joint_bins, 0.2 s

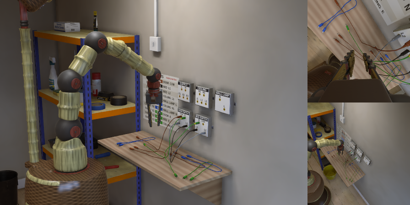R joints 14 5 26 93 4 51 -51, 577 -120 187, 9 4 -100, 56 -83 2, 30. Torso joints 199. Base. Camera -1266 -1382 854, 80 55 -24, 57 -82 0

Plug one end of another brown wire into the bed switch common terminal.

108 129 132 131 125 123 113 57 128 128 128 128
